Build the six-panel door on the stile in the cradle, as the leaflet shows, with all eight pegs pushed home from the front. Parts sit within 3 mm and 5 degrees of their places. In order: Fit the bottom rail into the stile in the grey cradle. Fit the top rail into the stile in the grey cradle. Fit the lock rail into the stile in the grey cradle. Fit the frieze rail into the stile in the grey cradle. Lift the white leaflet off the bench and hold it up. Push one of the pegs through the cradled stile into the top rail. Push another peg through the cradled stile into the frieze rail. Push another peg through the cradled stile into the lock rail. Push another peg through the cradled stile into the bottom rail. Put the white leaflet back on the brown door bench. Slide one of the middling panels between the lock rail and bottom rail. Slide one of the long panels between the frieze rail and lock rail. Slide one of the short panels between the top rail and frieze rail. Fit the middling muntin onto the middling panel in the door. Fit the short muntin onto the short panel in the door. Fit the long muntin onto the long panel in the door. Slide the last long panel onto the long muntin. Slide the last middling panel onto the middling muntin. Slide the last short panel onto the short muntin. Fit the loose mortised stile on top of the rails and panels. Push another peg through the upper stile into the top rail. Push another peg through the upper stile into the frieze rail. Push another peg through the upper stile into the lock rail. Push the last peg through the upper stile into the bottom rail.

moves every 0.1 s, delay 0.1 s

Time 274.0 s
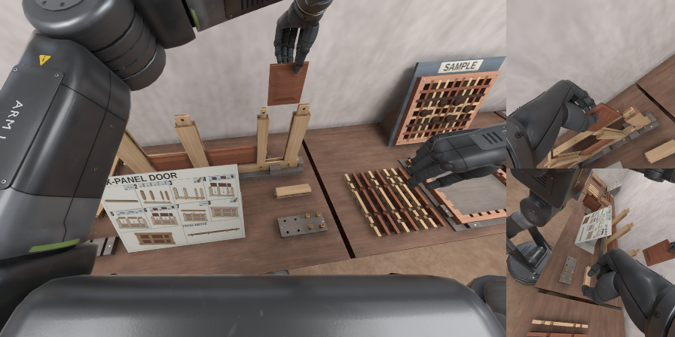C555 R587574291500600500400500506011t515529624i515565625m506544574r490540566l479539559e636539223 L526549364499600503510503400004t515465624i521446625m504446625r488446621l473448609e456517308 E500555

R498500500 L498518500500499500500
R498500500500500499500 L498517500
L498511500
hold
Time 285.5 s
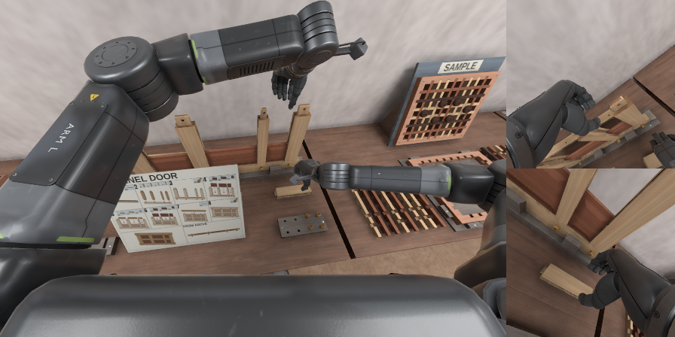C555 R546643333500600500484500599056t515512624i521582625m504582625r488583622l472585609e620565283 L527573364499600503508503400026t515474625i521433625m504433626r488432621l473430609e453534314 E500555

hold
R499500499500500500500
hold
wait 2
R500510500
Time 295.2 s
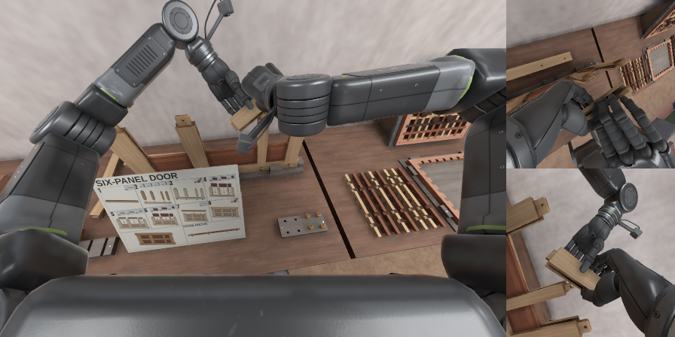C555 R504563345515577562435461565031t515523624i521568625m504568625r488570621l472566609e592530306 L497566344562539432484422440024t515474624i521434625m504435625r488436622l473437609e412557308 E500555

Li500511497m501507498l500501500
hold
Lt501478493
Lm500507497
hold
Rt501517496i499491498m500495498r500497500
Rt500506499i500497499m500498499r500499500
Rt500499500i500501500m500501500r500501500l500501500
Rt500499500i500501500m500501500l500502500
Rt500499500i500502500m500502500r500502500l500503500
Rt500498500i500502500m500502500r500503500l500503500
Rt500495500i500506500m500507500r500506500l500507500
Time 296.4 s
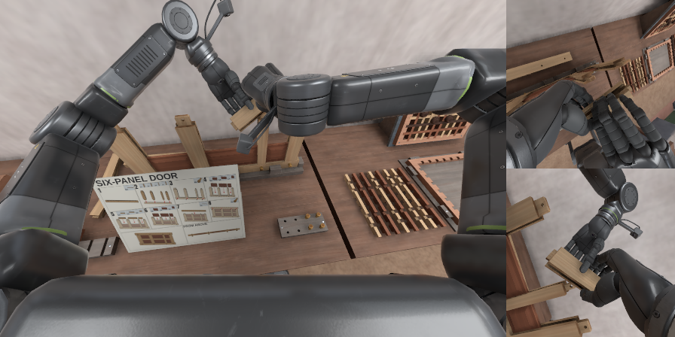C555 R504563345515577562435461565036t515520624i521571625m504570626r488572621l472567609e592530306 L497566344562539432484422440023t516472624i521434625m504435625r488436622l473437609e412557308 E500555

Rt500492500i500508500m500509500r500507500l500512500
Rt500495500
Rt500499500m500503499l500507500
hold
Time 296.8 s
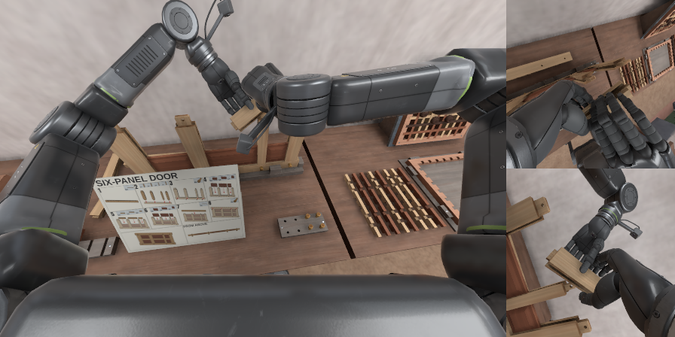C555 R504563345515577562435461565049t515514624i521578625m504578626r488578621l472577609e592530306 L497567344562539432484422440022t516472624i521434625m504435625r488436622l473437609e412557308 E500555

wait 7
Lt499478493r500504499l500501500
hold
hold
R498492492
R496482484
R494473477
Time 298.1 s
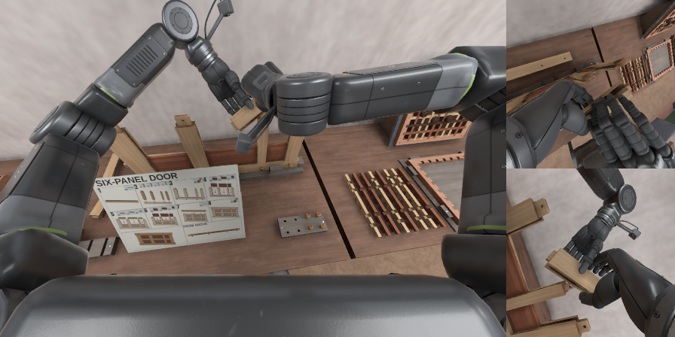C555 R504561343515577562435461565050t515514624i521579625m504580625r488580621l472581609e592529306 L497567344562539432484422440022t516472624i521434625m504435625r487437622l473438609e412557308 E500555

R494472475500500499500 L497499499
R495477479e492478496 L483497501504500503500
R497485486 L468493503509501506500
R498493493 L460490506513501508500
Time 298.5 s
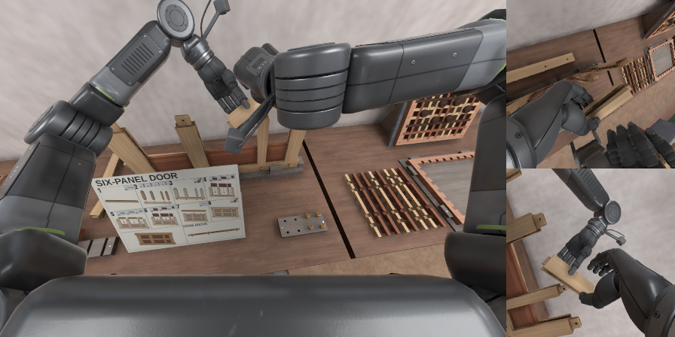C555 R502551336516577562435461565050t515514624i521579625m504580625r488580621l472581609e588521305 L495566345561541433485422439022t516472624i521434625m504435625r487437622l473438609e411557308 E500555

R499498497 L461488507515501509500
L464488507516501510500
L465487506516501511500
L466488504515501511500
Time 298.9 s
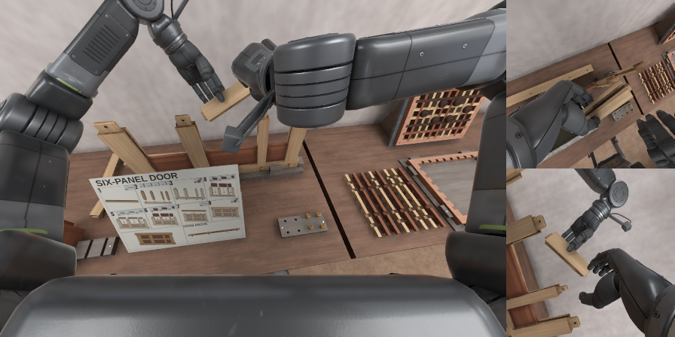C555 R502549334516577562435461565050t515514624i521579625m504580625r488580621l472581609e588519304 L477562348553564444494437422022t516472624i521434625m504435625r487437622l473438609e403551304 E500555

L465488503515501511500
L463489502515501511500
L461489501515501512500
L460491499514501512500
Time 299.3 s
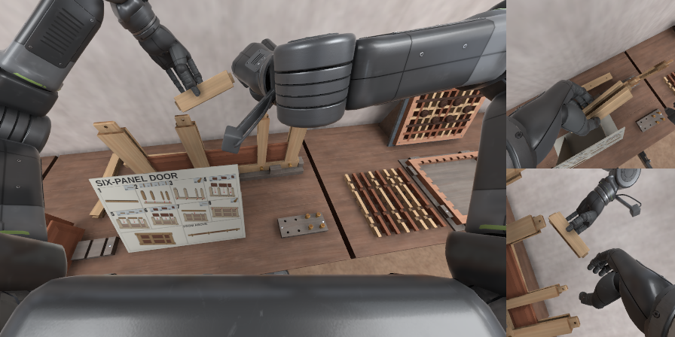C555 R502549334516577562435461565050t515514624i521579625m504580625r488580621l472581609e588519304 L464558350542580457501452412022t516472624i521434625m504435625r487437622l473438609e395545299 E500555

L459491497514501513500e477489479
L456493496514501513500t498478493r501504498
L455494494513501513500
L453497492513501513500
